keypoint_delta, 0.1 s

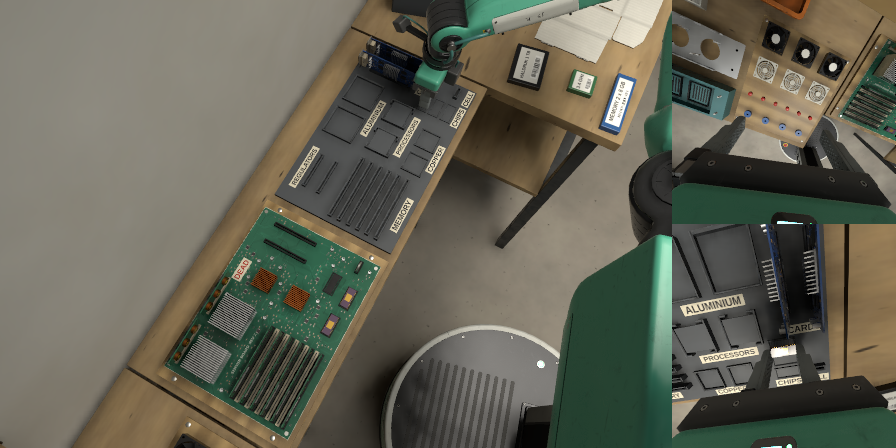R 188 964 640, 0 100 0, 48 0 88, 35. L -172 757 -195, 0 100 0, 27 0 96, 110. Base. Camera 981, 0 94 35, 100 0 0

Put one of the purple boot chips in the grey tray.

R500500500517499530483499469 L500500500500500500500500500 B500500500
